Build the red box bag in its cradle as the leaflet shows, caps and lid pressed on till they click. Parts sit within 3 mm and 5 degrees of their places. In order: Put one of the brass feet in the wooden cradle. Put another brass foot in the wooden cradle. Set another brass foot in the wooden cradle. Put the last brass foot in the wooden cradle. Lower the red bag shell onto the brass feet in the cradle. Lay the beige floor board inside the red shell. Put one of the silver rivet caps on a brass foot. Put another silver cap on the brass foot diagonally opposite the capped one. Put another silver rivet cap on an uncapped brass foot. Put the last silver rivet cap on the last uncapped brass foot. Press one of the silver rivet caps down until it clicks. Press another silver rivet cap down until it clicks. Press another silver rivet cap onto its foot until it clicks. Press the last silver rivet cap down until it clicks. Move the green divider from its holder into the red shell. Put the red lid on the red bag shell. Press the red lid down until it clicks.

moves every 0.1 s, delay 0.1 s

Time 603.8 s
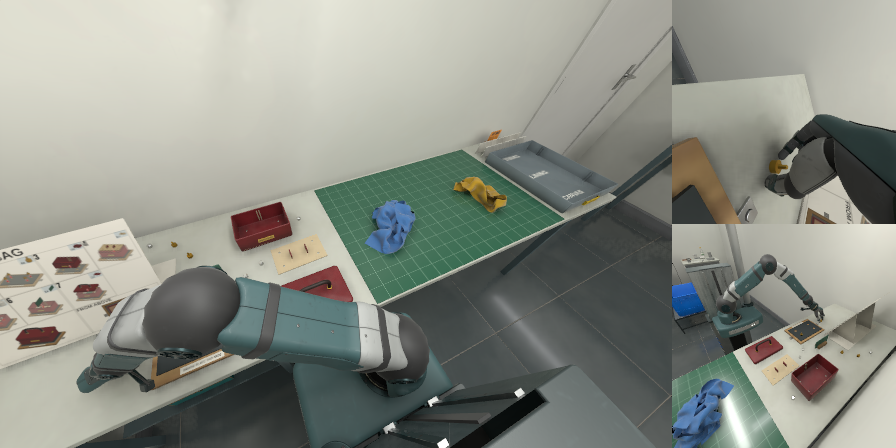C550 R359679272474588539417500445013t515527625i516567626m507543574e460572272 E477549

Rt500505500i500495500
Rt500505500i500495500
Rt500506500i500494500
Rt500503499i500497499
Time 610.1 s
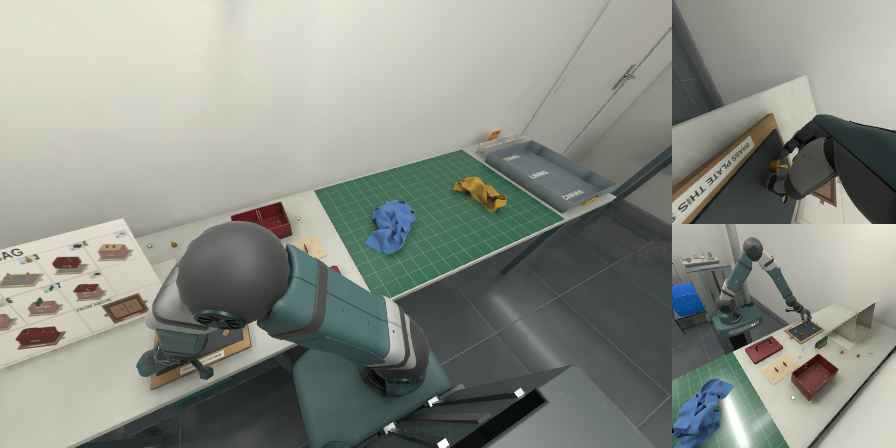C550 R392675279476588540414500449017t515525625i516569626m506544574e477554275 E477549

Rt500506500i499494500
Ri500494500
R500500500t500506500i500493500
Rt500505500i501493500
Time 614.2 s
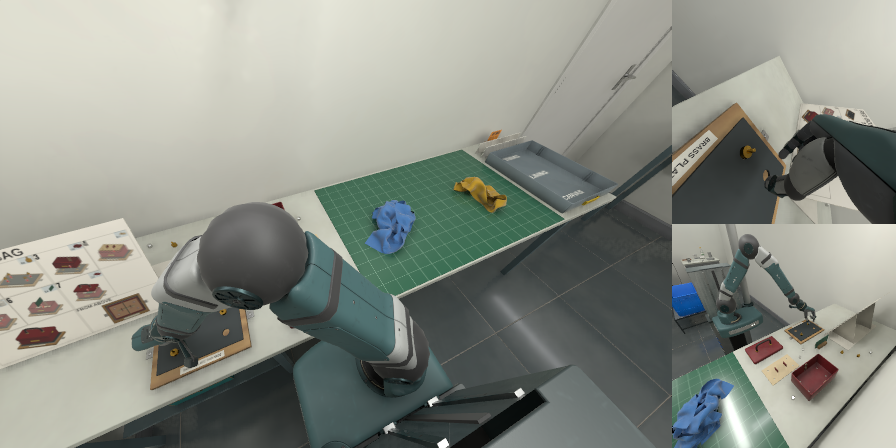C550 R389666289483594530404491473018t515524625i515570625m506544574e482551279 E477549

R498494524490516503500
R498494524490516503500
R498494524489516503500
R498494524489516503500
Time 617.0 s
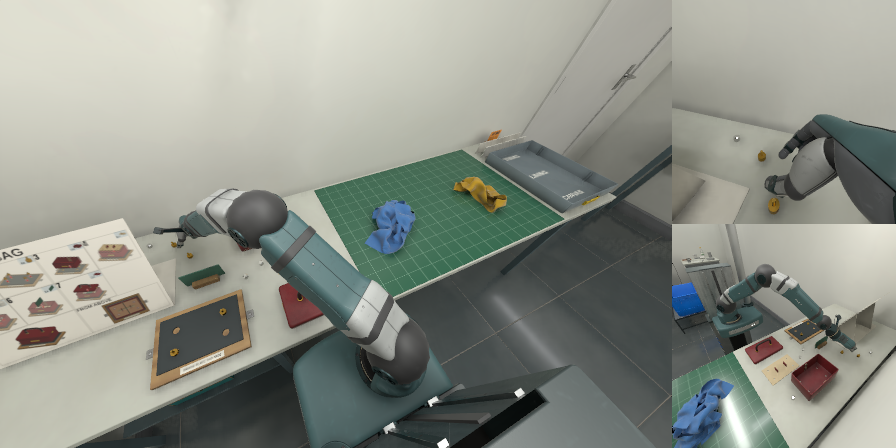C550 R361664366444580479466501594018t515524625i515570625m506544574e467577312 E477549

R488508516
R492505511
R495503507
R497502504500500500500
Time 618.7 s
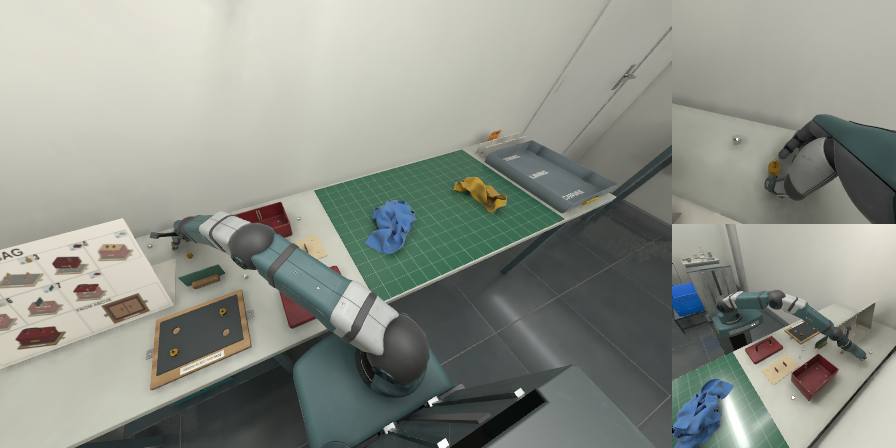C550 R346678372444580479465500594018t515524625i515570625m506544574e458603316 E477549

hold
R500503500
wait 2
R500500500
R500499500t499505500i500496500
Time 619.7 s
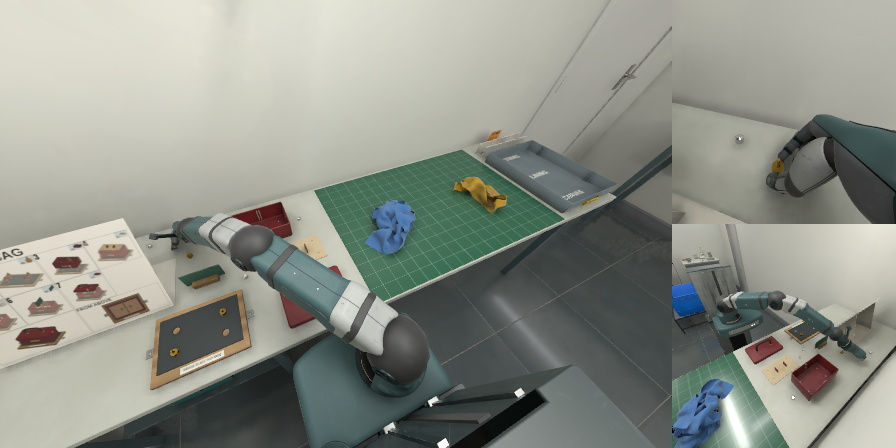C550 R345679371444580478464500593011t515529624i516566625m506544574e457604316 E477549

Rt500505500i500495500
Rt499500500i500497500
Rt500504499i500496499
Rt501508497i501493497m500500497
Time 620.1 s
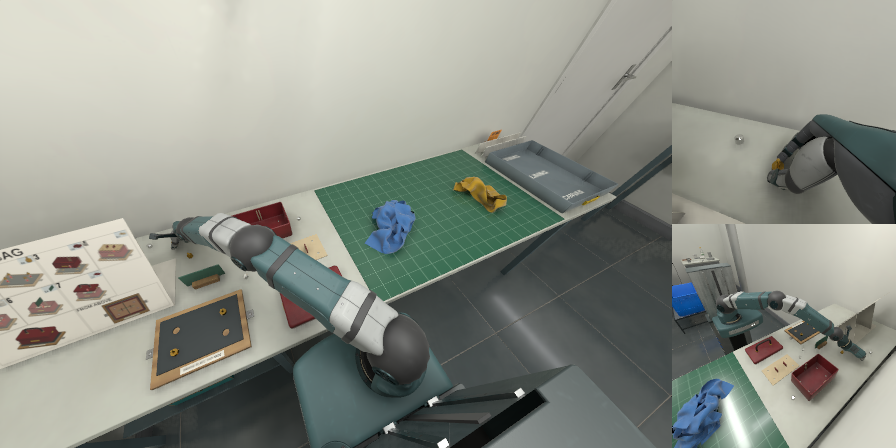C550 R345679371444580478464500593006t515532625i515562626m506544574e457604316 E477549

Rt501511496i501490496
Rm500500497
Rm500500497
Rm500500497
Rm500500497
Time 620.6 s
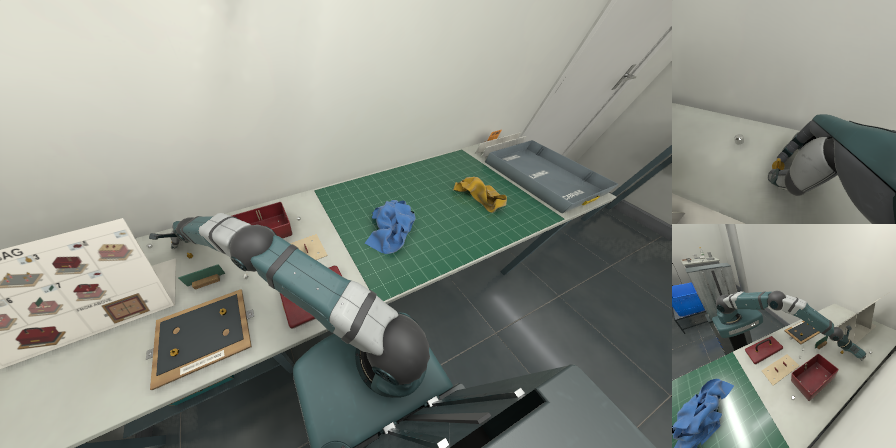C550 R345679371444580478464500593004t515533624i515561625m507544570e457604316 E477549

hold
R501498500m500500497
R502487499
R505475496m500500497
R517473485500499500500
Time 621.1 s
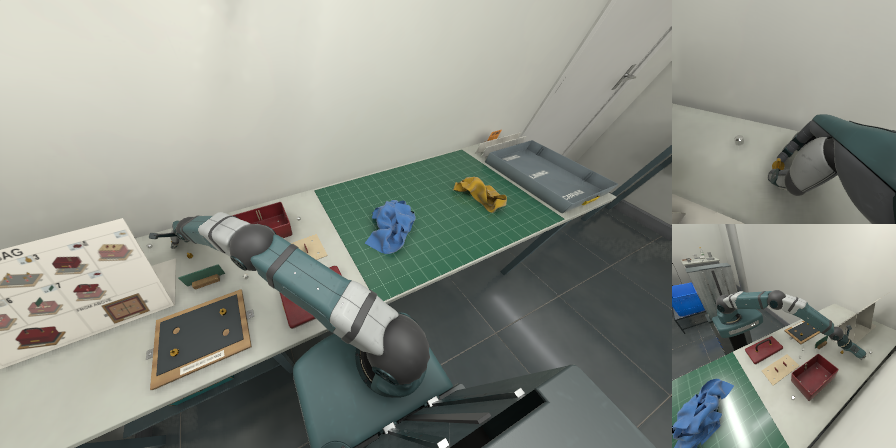C550 R346677371444580478464500593004t515533624i515561625m507544566e458602316 E477549

R530478474m500501498
R537482468500499500500
R538485467500499500500
R538486467500498499500
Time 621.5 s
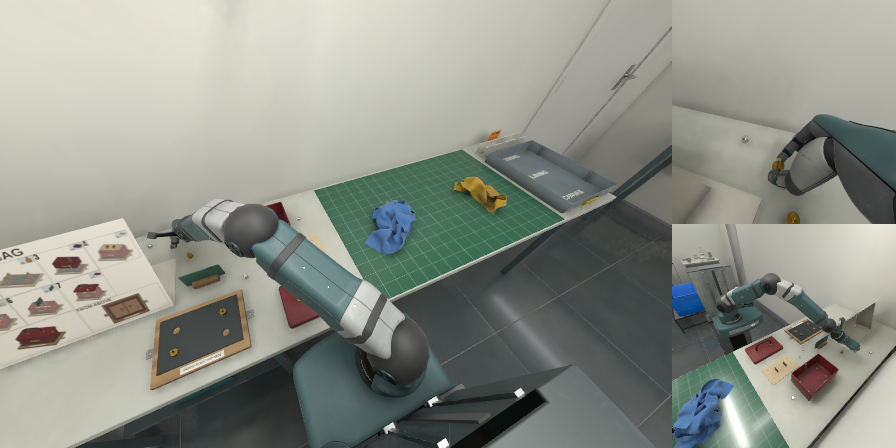C550 R356667363443579478463500593005t515533624i515561625m507545563e464581311 E477549

R538486466
R539486465499498499500
R538486465
R537487464500498499500
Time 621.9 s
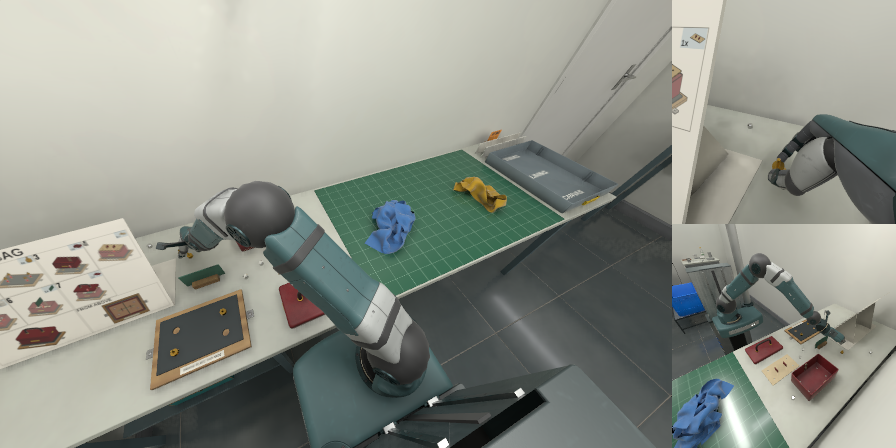C550 R373661349444580477462499592005t515533624i515561625m507545563e474564304 E477549

R535489463500497499500
R529495458500495499500
R520503453500494499500
R508512451499492500500
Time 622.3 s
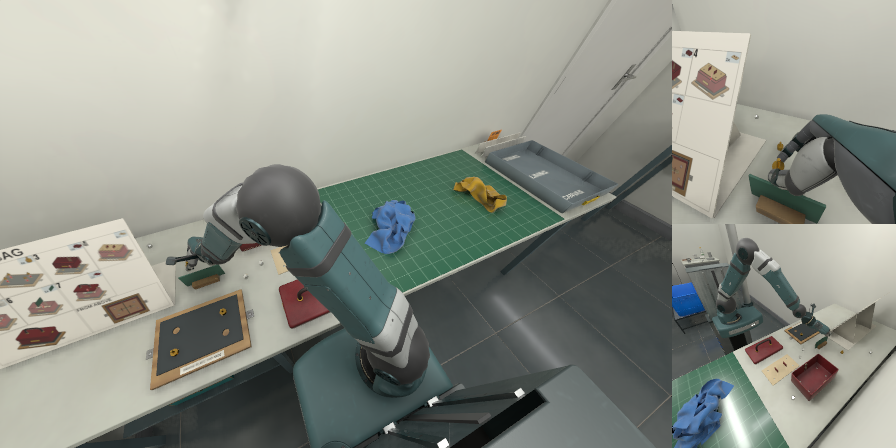C550 R387657334445580475458499591005t515533624i515561625m507545563e484552296 E477549

R499517451499491500500
R493521451500491500500
R491522453500491500500
R492519460500492500500
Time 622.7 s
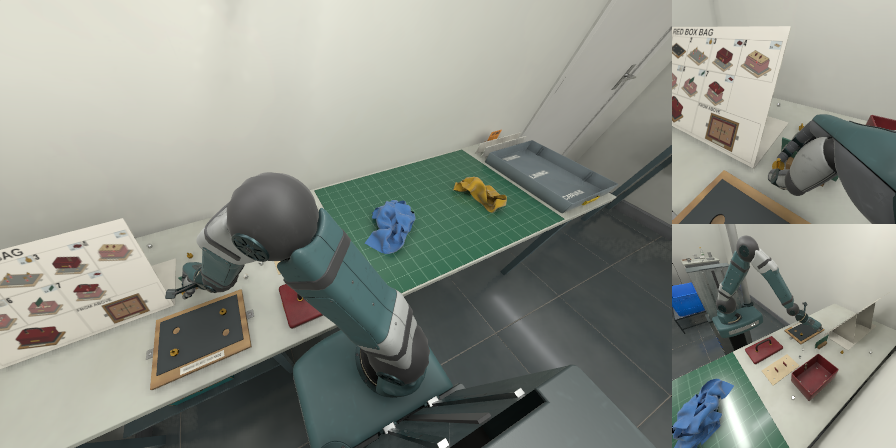C550 R389663314448580469447499585005t515533624i515561625m507545563e483552290 E477549

R494515468499494500500
R495511475499495500500
R496509480500496500500
R497506485500497500500
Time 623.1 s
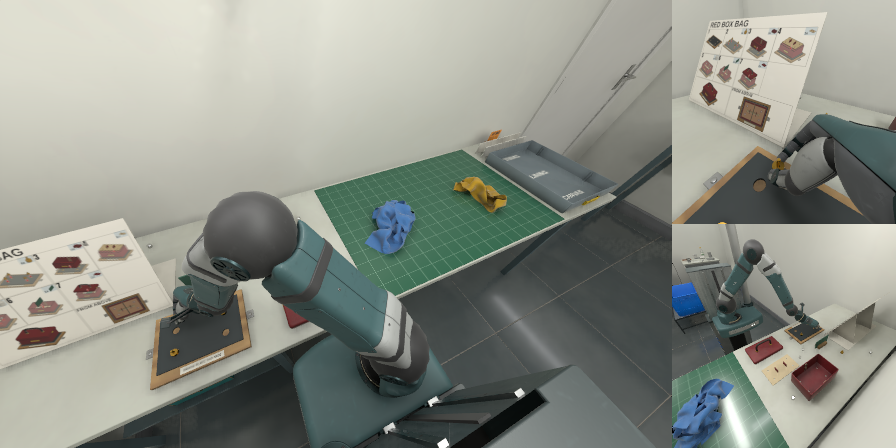C550 R387670300452580464440500580005t515533624i515561625m507545563e477555287 E477549

R498505489500498500500
R498503492
R499502494500499500500
R499501497
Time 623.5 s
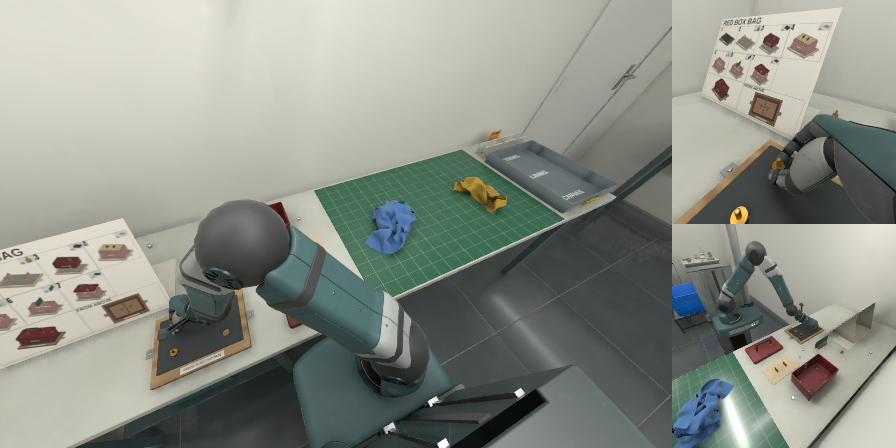C550 R386672295453580462437500577005t515533624i515561625m507545563e475557285 E477549

hold
hold
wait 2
R500503499
R500505499
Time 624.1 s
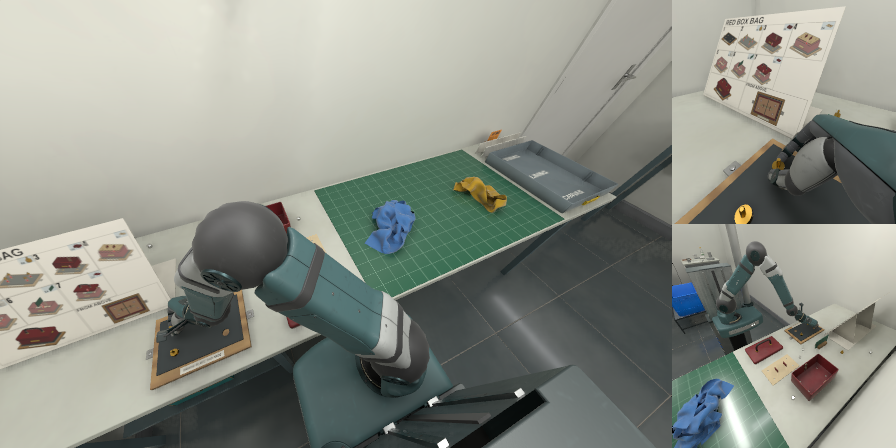C550 R386673294453580462436500577005t515533624i515561625m507545563e475557285 E477549

R499505499
R500503500500500500500
R500502500
hold
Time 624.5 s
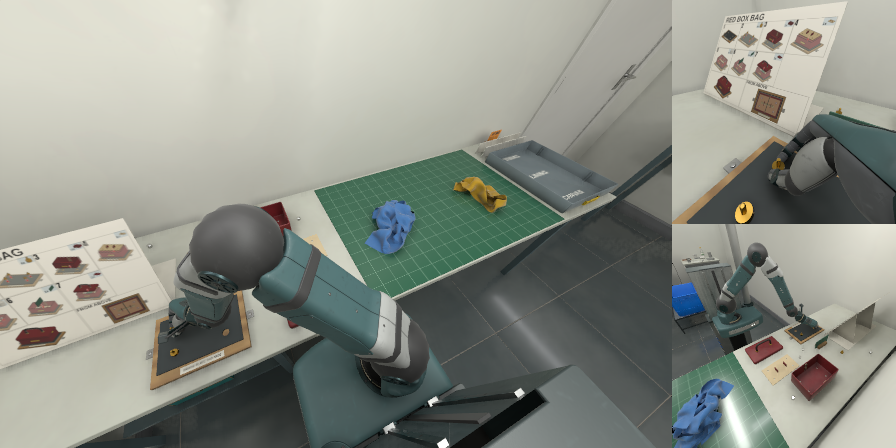C550 R386674294453580461436500577005t515533624i515561625m507545563e473558285 E477549

hold
R500500500t500507498i501493498
Rt500502499i500498499
Rt500499500i500501500
Rt500497500i500503500
Rt500496500i500504500
hold
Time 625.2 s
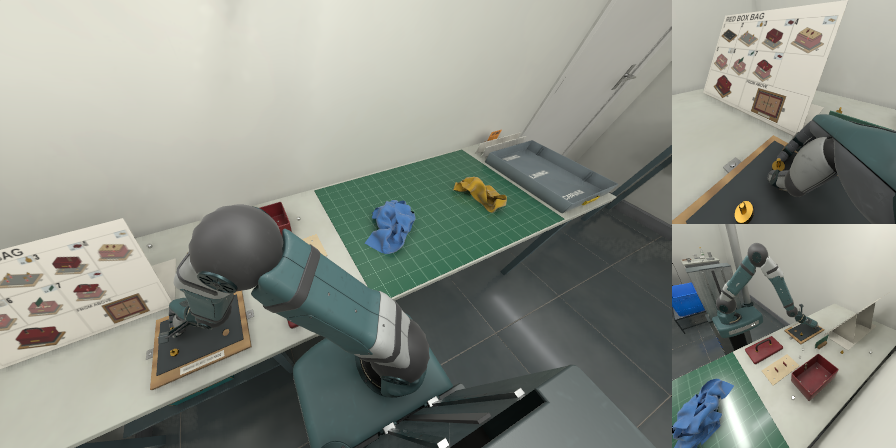C550 R385675294453580461436500577008t515531624i515563625m507545563e473558285 E477549

Rt500497500m500500501
Rt500497500i500501500m500499505
Ri500502500m500498507
Rm500499507
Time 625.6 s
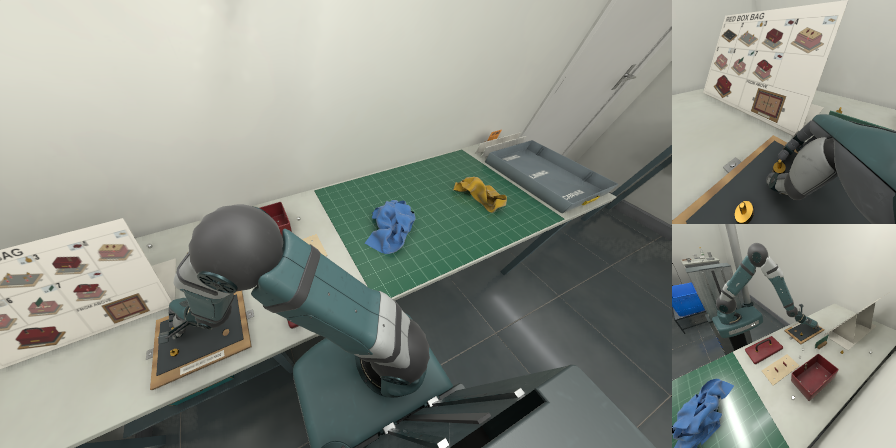C550 R385675294453580461436500577013t515528624i515566625m507545565e473558285 E477549

Rm499500505
Rt500499501
Rm500500502
R500498500t500498500i500501500m500500502
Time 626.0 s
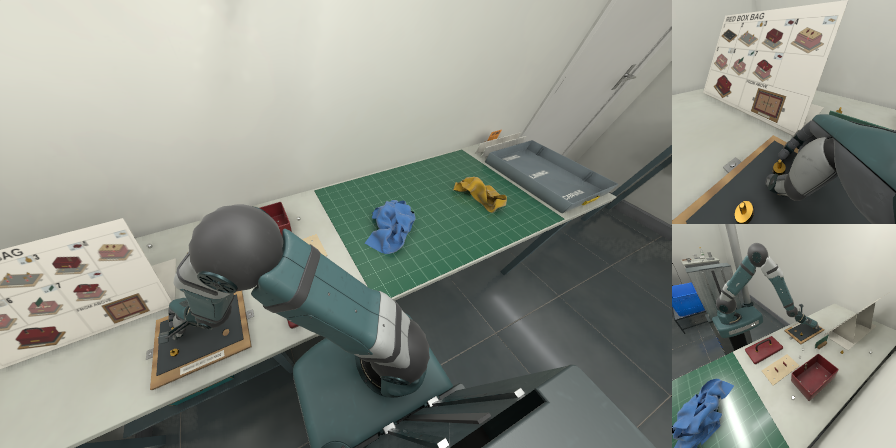C550 R385675294453580461436500577015t515526624i515568625m506544572e473558285 E477549

R500485500t500498500
R500469501
R500457506
R499455513501501499500
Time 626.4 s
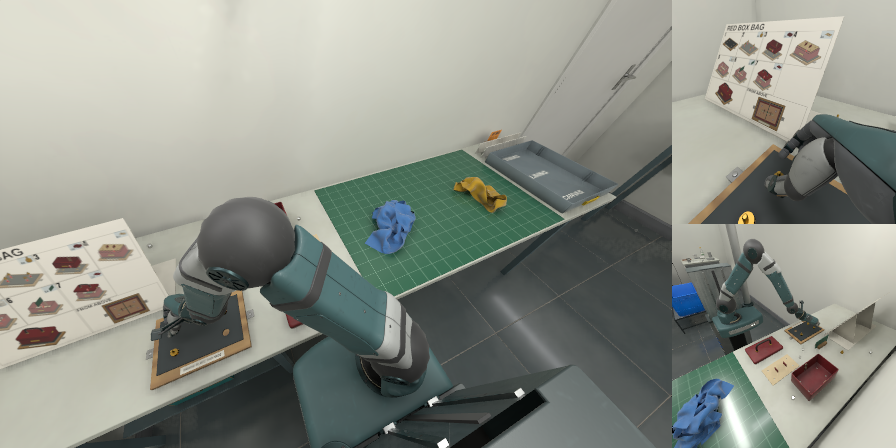C550 R385666295453580462436500577017t515524624i515570625m506544574e477555285 E477549

R495465528502503497500
R492479543503504496500
R490491552504505496500
R490497555504505496500
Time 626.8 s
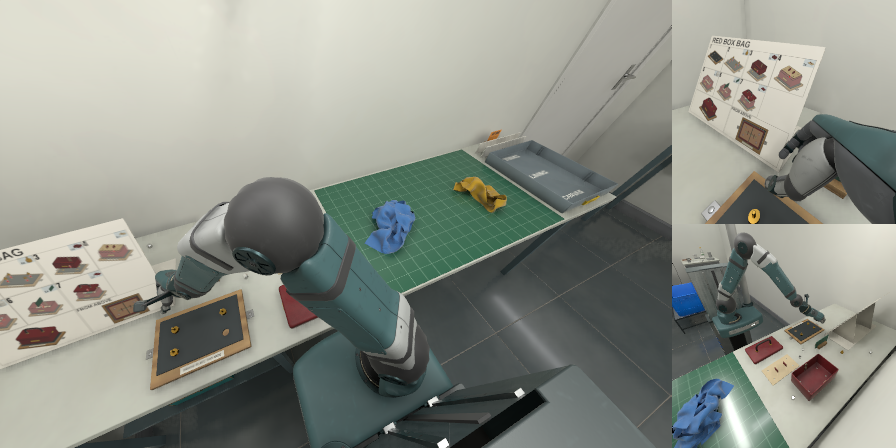C550 R383654308455583467440500580017t515524624i515570625m506544574e486549286 E477549

R490499556503505495500
R490500556503504495500
R491500556504504496500
R491499556503503496500
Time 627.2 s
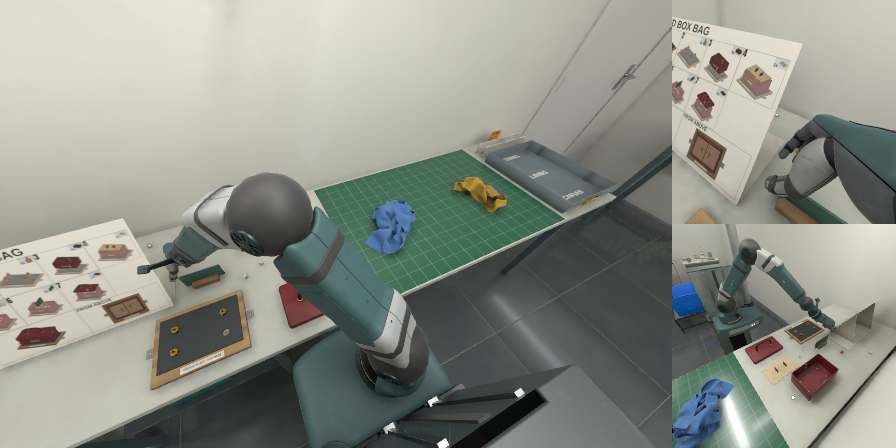C550 R378653331459587473445500583017t515524624i515570625m506544574e482554294 E477549

R491500557503503496500
R491503556503503496500
R492511552503502496500
R493520546502502496500
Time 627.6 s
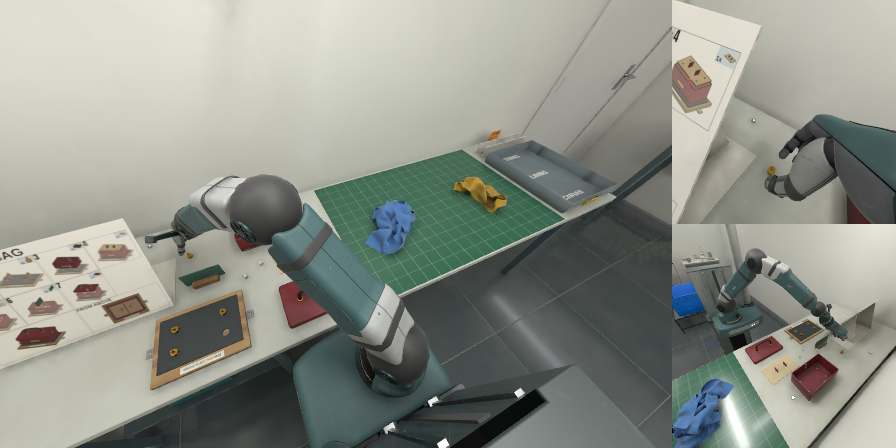C550 R373654354464591478448500586017t515524624i515570625m506544574e476561303 E477549

R496526529
R499527512
R501521502
R501514501
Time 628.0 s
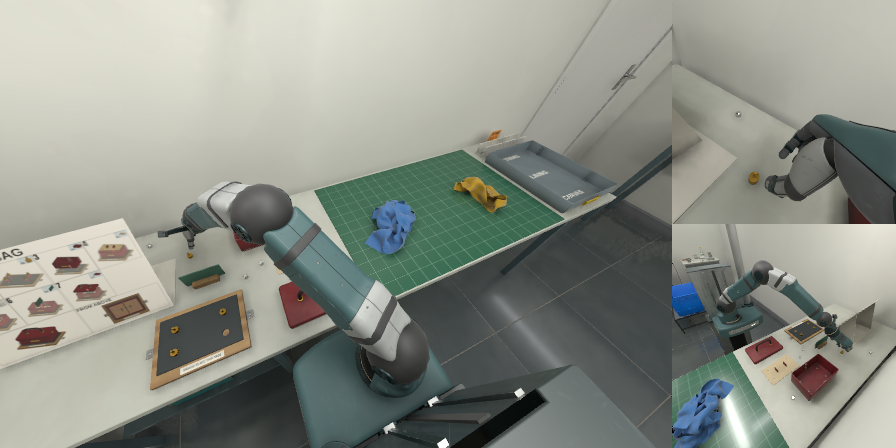C550 R372665363466592480450500586017t515524624i515570625m506544574e471571311 E477549

R501508501
R501505500
hold
hold
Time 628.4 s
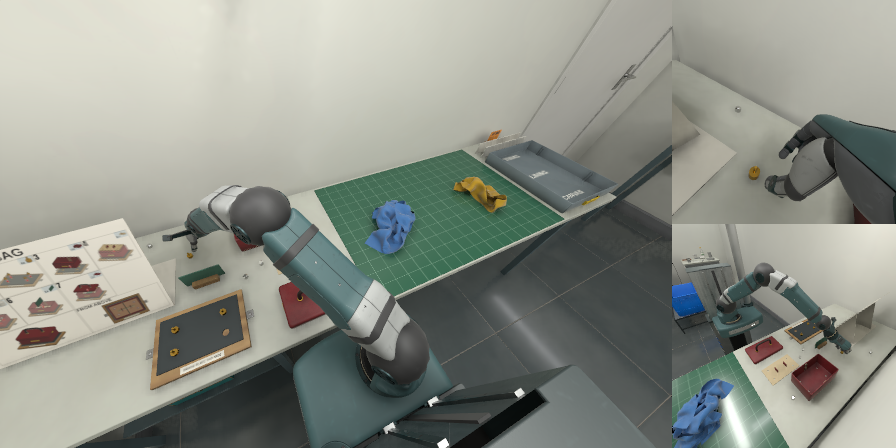C550 R372668364466592480450500586017t515524624i515570625m506544574e470573311 E477549

hold
R494509496500499500500
R489518492500498500500
R488520491500497500500
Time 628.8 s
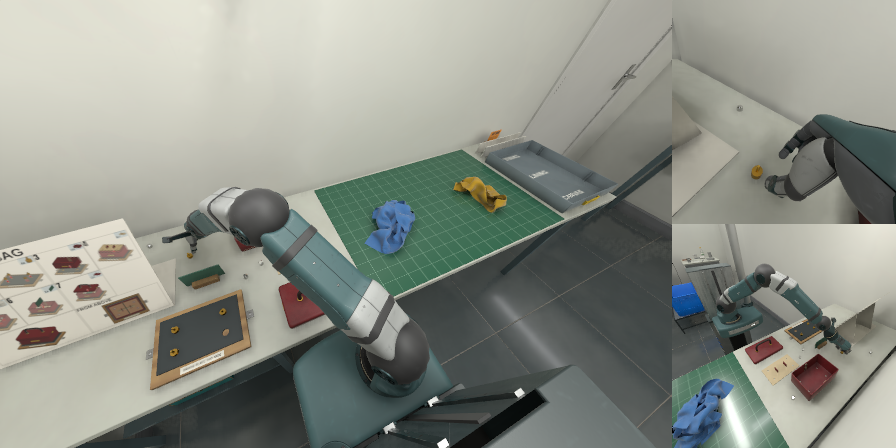C550 R370671362466592480449500586017t515524624i515570625m506544574e469574311 E477549

R491515494
R494510496
R495508497500499500500
R496507497
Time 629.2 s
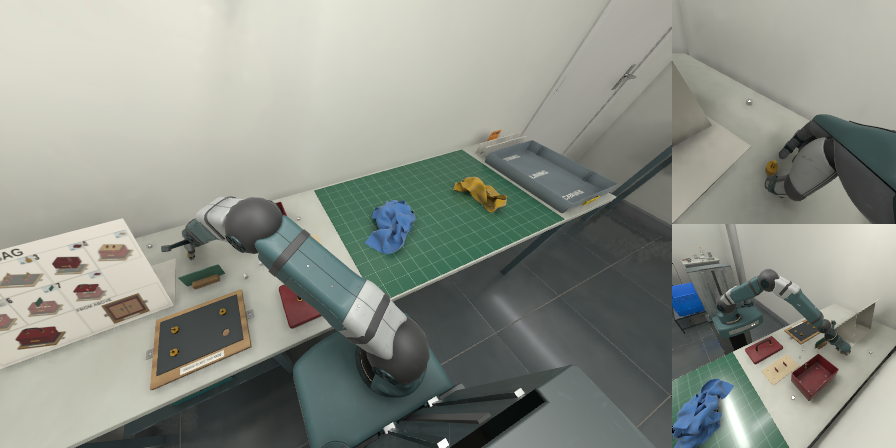C550 R367677360467592479447500585017t515524624i515570625m506544574e465580311 E477549

R497507497
R498505498
hold
R500502500
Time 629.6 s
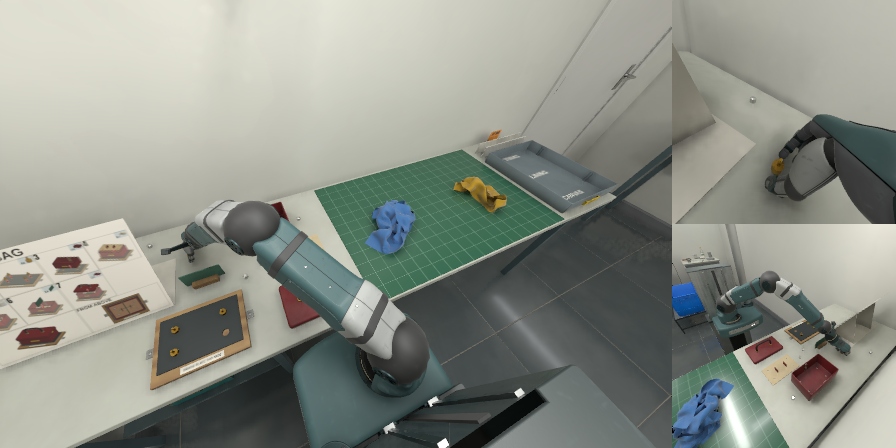C550 R365679359467592479446500584017t515524624i515570625m506544574e464582312 E477549

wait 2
R500500501
R499499502t500505500i499497500
R499498502
Rt500505500i500496500
R501499500t500504500i500496500
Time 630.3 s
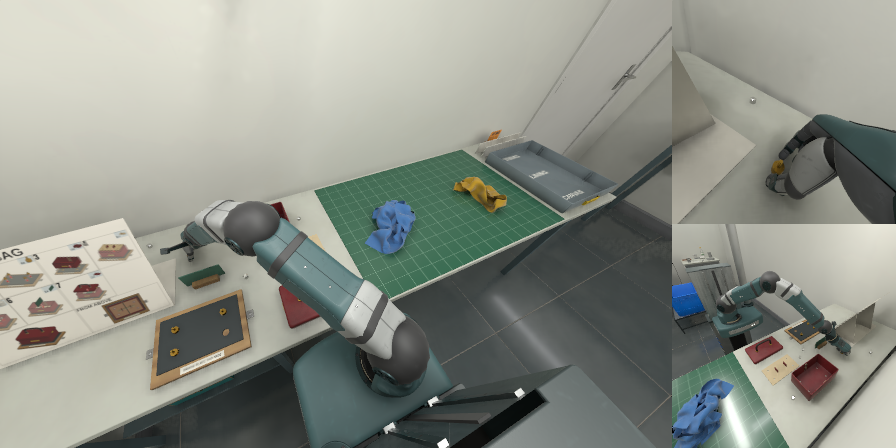C550 R365679359467592479446500584013t515528624i515568625m506544574e464582312 E477549

Rt500504500i500496500
Rt500504500i500496500
Rt500504500i500496500
Rt500499500i500499500
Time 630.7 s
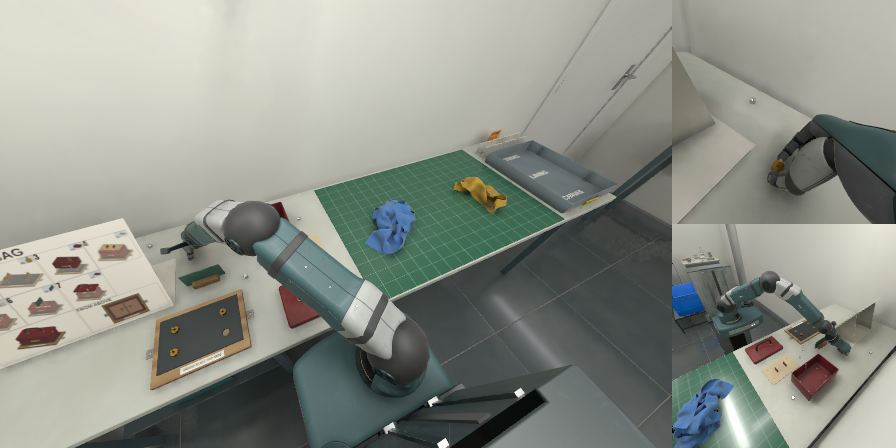C550 R365679359467592479446500584006t515532624i515564625m506544574e464582312 E477549

Rt500503499i500497499
Rt501508498i501493498m500500497
Rt501511497i501491497
Rm500500497
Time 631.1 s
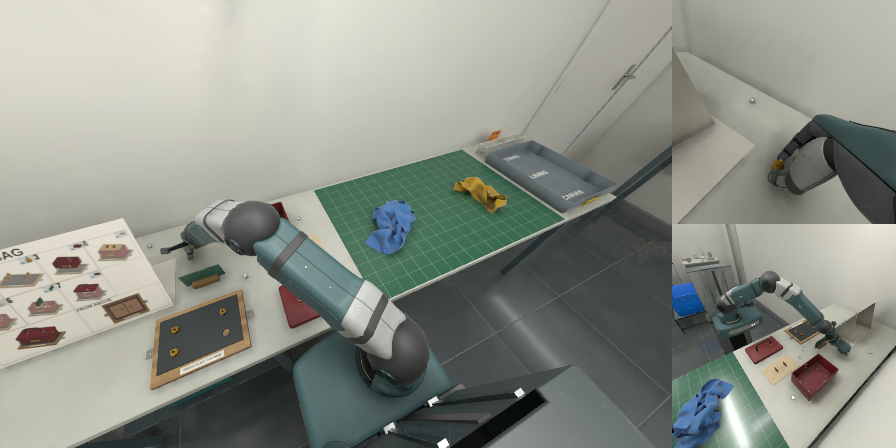C550 R365679359467592479446500584005t515533624i515562625m506544573e464582312 E477549

Ri502490497m500500497
Rm500500497
Rm500500497
R500497500m500500497
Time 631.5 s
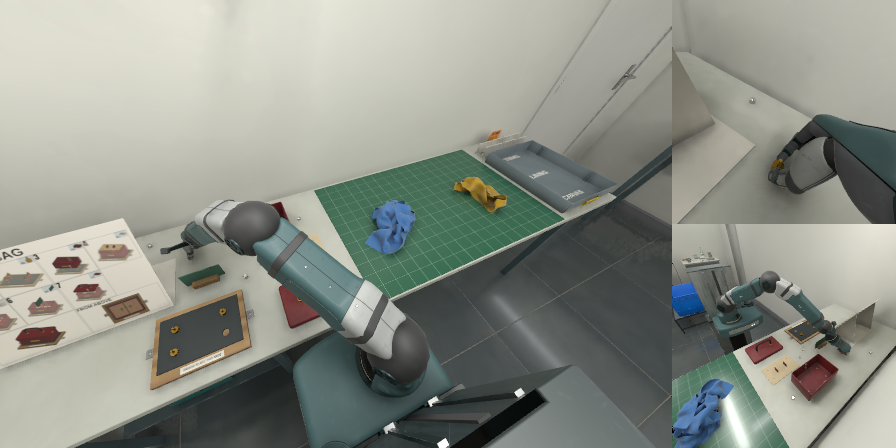C550 R365679359467592479446500584004t515534624i516562625m506544569e464582312 E477549

R500485500
R501470500m500500497
R503457497
R506452492500499500500m500500497
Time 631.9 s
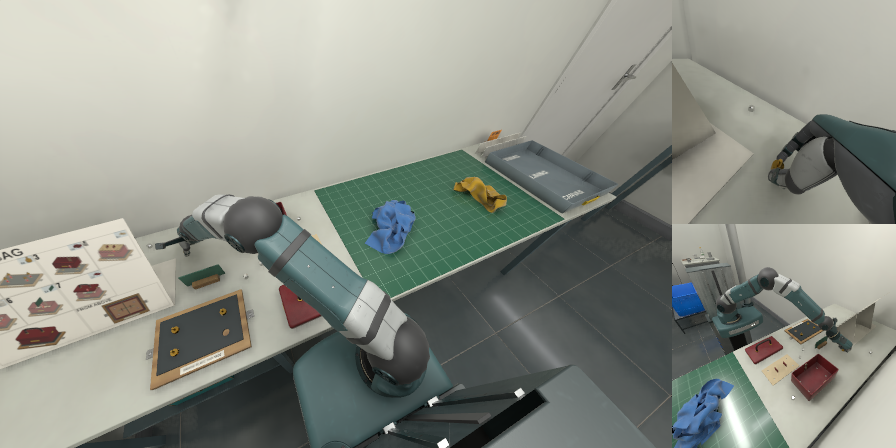C550 R366670359467592479446500584004t515534624i516562625m506544565e466578311 E477549

R517461479500498500500
R528476466500497500500
R534489458500497500500
R536497456500496499500
